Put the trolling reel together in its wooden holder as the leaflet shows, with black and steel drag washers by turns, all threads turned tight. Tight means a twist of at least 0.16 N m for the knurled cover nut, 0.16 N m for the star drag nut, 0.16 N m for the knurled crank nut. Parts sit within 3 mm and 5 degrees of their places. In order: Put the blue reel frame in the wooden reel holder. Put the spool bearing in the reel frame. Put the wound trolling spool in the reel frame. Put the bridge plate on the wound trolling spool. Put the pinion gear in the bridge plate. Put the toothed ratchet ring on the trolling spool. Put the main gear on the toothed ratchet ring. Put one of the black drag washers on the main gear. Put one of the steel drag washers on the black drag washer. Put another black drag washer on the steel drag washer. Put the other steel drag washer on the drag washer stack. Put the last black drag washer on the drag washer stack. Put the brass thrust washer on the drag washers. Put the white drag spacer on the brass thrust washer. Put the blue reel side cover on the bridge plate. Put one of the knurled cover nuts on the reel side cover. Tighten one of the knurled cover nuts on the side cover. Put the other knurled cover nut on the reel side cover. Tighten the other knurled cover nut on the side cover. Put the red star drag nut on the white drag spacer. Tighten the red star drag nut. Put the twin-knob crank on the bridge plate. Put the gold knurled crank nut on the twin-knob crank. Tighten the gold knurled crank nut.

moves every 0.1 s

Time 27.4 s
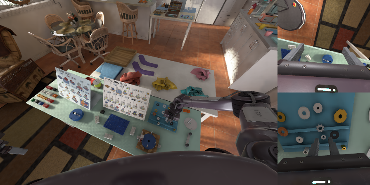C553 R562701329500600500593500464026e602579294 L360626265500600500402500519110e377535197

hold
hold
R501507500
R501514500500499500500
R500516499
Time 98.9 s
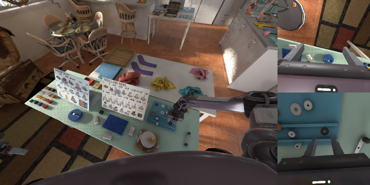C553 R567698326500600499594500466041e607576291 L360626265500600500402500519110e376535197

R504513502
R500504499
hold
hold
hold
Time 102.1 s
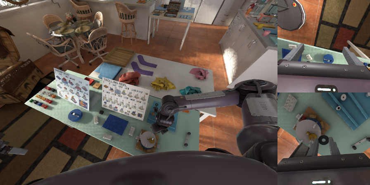C553 R531666296500600501588500547028e601569300 L360626265500600500402500519110e377535197

R481479461500480500500
R488492469499485500500
R495502482499491500500
R499507493500497500500
hold
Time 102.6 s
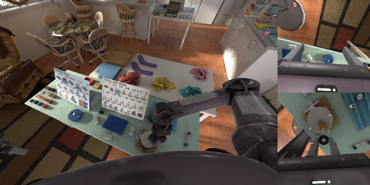C553 R526664285500600500577500564028e594572304 L360626266500600500402500519110e377535197

R502502499
hold
R501500499
R500500500
R498505503
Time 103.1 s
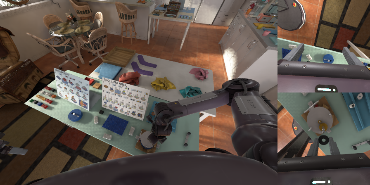C553 R526665285500600500577500563028e593572304 L360626266500600500402500519110e377535197

R496510506
R496512505
R498511503
R500509501
R501506499
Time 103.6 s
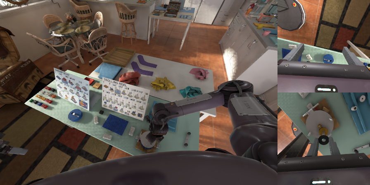C553 R524671287500600500577500563028e591575304 L360626265500600500402500519110e377535197

R501504499
R501504499
R501504499
R501504500
R501504500
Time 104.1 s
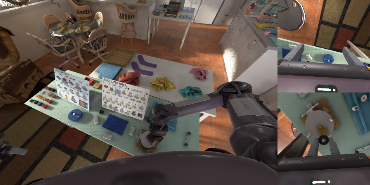C553 R524673287500600500577500563028e591576304 L360626265500600500402500519110e377535197

R501504499
hold
hold
R501500499
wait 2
R501501499
R502503499
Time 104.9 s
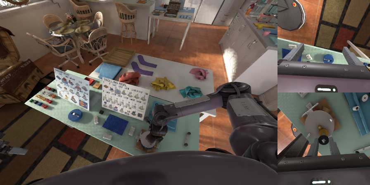C553 R524674287500600500577500563028e591576304 L360626265500600500402500519110e377535197

R502503499
R501502499
hold
hold
hold
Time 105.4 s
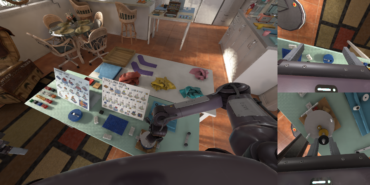C553 R524675287500600500577500563028e591577304 L360626265500600500402500519110e377535197

R501510499e496502502
R501521499
R501525500
R502524499
R501516499
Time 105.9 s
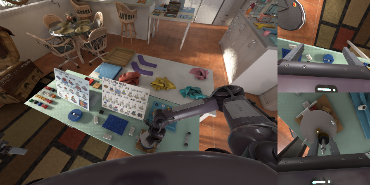C553 R524686287500600500577500563028e589580303 L360626265500600500402500519110e377535197

R501508499500500500511
hold
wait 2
R501500499
hold
hold
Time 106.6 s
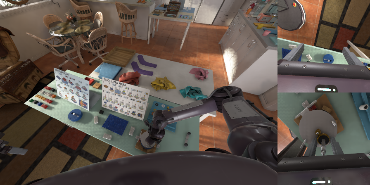C553 R524687287500600500577500563039e589581303 L360626265500600500402500519110e377535197

R501485499
R501470499
R501460500
R502458501500500500505
R503465510
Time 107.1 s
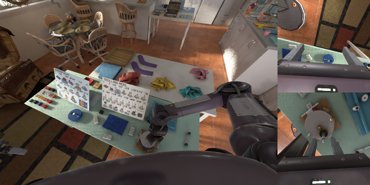C553 R524671288500600500577500563039e592575304 L360626265500600500402500519110e377535197

R505477522
R509493536
R514506547e509488498
R520516551
R524522551
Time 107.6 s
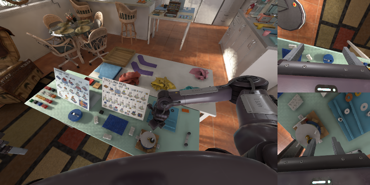C553 R530669308500600500577500563044e596568304 L360626266500600500402500519110e377535197

R527526549
R529526547
R531526546
R531527546
R530528546
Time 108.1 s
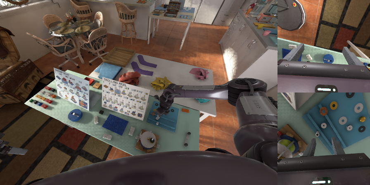C553 R545684335500600500577500563044e596571303 L360626265500600500402500519110e377535197

R528529543
R522531535501499500500
R516531525
R508523512
R503512503
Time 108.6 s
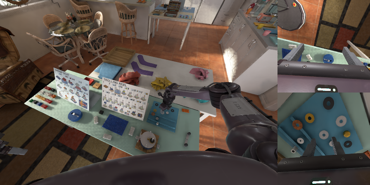C553 R555700351500600500577501564044e585579305 L360626265500600500402500519110e377535196

R501504499
hold
hold
R501500499
R501502499500501500500
